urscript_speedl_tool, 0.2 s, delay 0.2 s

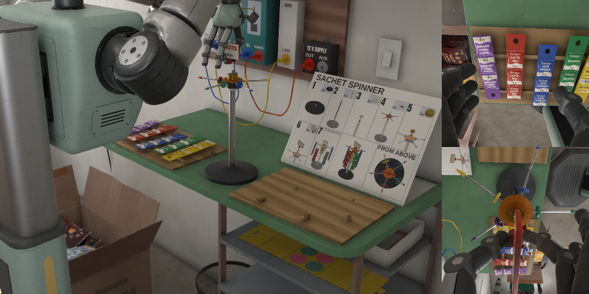R 25 331 1503, 0 100 1, -62 1 -78, 14, tips 0 -17 145, 23 78 145, 0 15 146, -23 77 145. L -205 501 1819, -1 100 0, 66 0 -75, 95, tips 0 57 145, 23 -55 146, 0 -55 147, -23 -55 147. Base. Camera 682, 0 37 93, 100 0 0

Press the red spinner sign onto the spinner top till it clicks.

speedl(in_tool([0.005, 0.000, 0.004, 0.00, 0.00, 0.00]), a=5) # right
rq_move(255) # right
set_thumb([0.000, 0.000, 0.000]) # right
set_index([0.000, 0.000, 0.000]) # right
set_middle([0.000, 0.000, 0.000]) # right
set_ring([0.000, 0.000, 0.000]) # right
speedl(in_tool([0.000, 0.000, 0.000, 0.00, 0.00, 0.00]), a=5) # left
rq_move(62) # left
set_thumb([0.000, 0.000, 0.000]) # left
set_index([0.000, 0.000, 0.000]) # left
set_middle([0.000, 0.000, 0.000]) # left
set_ring([0.000, 0.000, 0.000]) # left
set_base([0.000, 0.000, 0.00])
